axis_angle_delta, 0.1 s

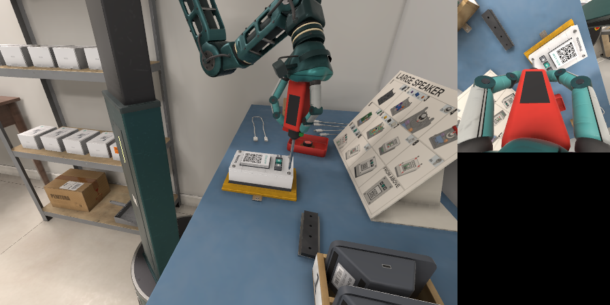R 123 -444 1052, -2 1 -100, 41 91 0, 37, tips 0 -29 151, 26 15 151, -18 11 151. Base. Camera -290 -746 1239, 52 71 -48, 81 -59 0

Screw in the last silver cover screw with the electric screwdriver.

position: 2.1 1.7 1.1; rotation: -0.44 -0.02 0.90 1.1; gripper: 2.3; thumb: 0.0 3.2 -1.7; index: -3.7 -2.3 -2.5; middle: 3.4 -2.2 -2.8
base: 0.0 0.0 0.0
